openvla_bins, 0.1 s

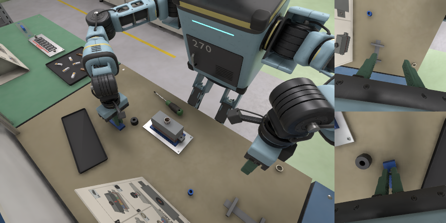R -205 42 754, 0 62 78, -65 60 -47, 8. L 216 121 454, 1 62 78, 65 -60 46, 60. Base. Camera 1504, -1 -62 -78

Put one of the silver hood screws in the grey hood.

128 120 117 128 128 128 0 128 128 128 128 128 128 138 128 128 128
